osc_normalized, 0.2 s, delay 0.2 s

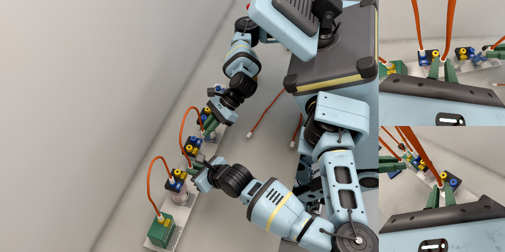R 438 252 214, 52 56 -65, 73 -69 -1, 14. L 430 410 213, 77 -33 -54, -40 -92 -1, 14. Base. Camera 149 911 1103, 30 -57 -76, -94 -33 -12

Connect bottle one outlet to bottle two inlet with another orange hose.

[0.088, 0.000, -0.005, 0.000, 0.000, 0.000, 1.00, 0.100, -0.006, -0.004, 0.000, 0.000, 0.000, 1.00, 0.000, 0.000, 0.000]
